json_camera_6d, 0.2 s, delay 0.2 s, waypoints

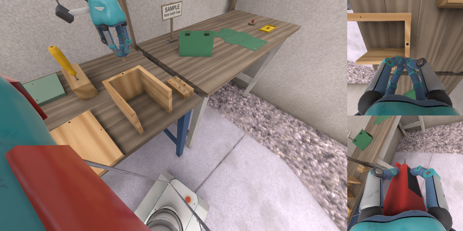R 444 128 159, 7 -35 93, 12 93 34, 34, tips 0 -24 122, 22 0 122, 0 23 122, -26 0 122. L -165 -200 363, -1 57 82, -100 -5 2, 1, tips 0 6 123, 8 0 123, 0 -8 123, -7 0 122. Base. Head 35 55. Camera 1227, 0 -57 -82
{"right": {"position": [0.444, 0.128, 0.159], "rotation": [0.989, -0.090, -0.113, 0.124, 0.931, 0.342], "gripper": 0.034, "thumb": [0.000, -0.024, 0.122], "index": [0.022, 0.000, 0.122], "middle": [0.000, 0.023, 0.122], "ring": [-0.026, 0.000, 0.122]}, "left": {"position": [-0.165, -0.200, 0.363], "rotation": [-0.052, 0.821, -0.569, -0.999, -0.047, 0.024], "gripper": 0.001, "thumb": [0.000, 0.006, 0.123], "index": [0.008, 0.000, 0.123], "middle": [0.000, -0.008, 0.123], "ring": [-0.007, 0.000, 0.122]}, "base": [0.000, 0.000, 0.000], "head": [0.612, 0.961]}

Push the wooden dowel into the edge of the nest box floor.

{"right": {"position": [0.443, 0.128, 0.159], "rotation": [0.990, -0.090, -0.113, 0.124, 0.932, 0.341], "gripper": 0.020, "thumb": [0.000, 0.014, 0.090], "index": [-0.025, 0.000, 0.073], "middle": [0.000, -0.025, 0.073], "ring": [0.025, 0.000, 0.072]}, "left": {"position": [-0.189, -0.180, 0.384], "rotation": [-0.053, 0.819, -0.571, -0.999, -0.049, 0.022], "gripper": 0.000, "thumb": [0.000, -0.012, 0.111], "index": [-0.019, -0.001, 0.102], "middle": [0.001, 0.021, 0.100], "ring": [0.018, -0.001, 0.103]}, "base": [0.000, 0.000, 0.000], "head": [0.605, 0.957]}
